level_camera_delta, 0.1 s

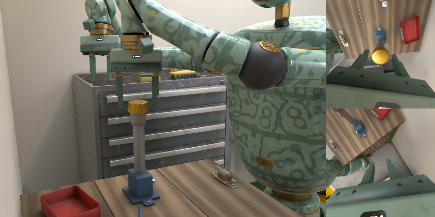R -182 135 969, 2 95 -31, -100 0 -4, 34. L -60 162 750, -1 100 1, -100 -1 -7, 66. Base. Camera 394, 0 23 97, 100 1 0

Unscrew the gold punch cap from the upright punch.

R500500500500500500499 L500503501500500499500 B500500500
